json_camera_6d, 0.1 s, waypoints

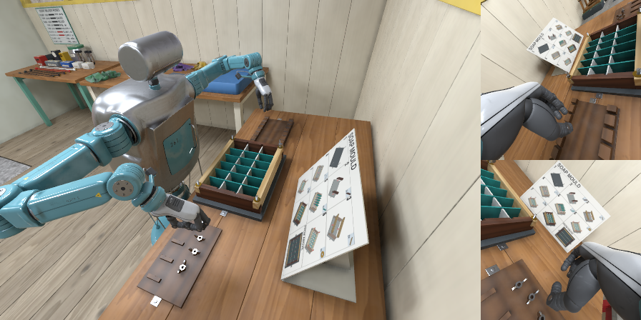R -136 193 618, 7 77 63, 99 3 -15, 16, tips 17 25 107, 17 69 108, 6 44 74. L 114 -257 1088, 7 78 63, -54 -50 67, 18, tips 15 -30 124, 21 -63 126, 4 -63 125. Base. Camera 660, -7 -78 -63
{"right": {"position": [-0.136, 0.193, 0.618], "rotation": [0.139, -0.632, 0.763, 0.988, 0.034, -0.152], "gripper": 0.016, "thumb": [0.017, 0.025, 0.107], "index": [0.017, 0.069, 0.108], "middle": [0.006, 0.044, 0.074]}, "left": {"position": [0.114, -0.257, 1.088], "rotation": [-0.836, 0.385, -0.390, -0.544, -0.499, 0.675], "gripper": 0.018, "thumb": [0.015, -0.030, 0.124], "index": [0.021, -0.063, 0.126], "middle": [0.004, -0.063, 0.125]}, "base": [0.000, 0.000, 0.000]}

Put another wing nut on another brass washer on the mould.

{"right": {"position": [-0.165, 0.231, 0.595], "rotation": [0.169, -0.627, 0.761, 0.984, 0.058, -0.170], "gripper": 0.016, "thumb": [0.017, 0.025, 0.107], "index": [0.017, 0.069, 0.108], "middle": [0.006, 0.044, 0.075]}, "left": {"position": [0.114, -0.256, 1.089], "rotation": [-0.839, 0.383, -0.387, -0.541, -0.502, 0.675], "gripper": 0.018, "thumb": [0.014, -0.030, 0.124], "index": [0.021, -0.064, 0.126], "middle": [0.004, -0.063, 0.125]}, "base": [0.000, 0.000, 0.000]}
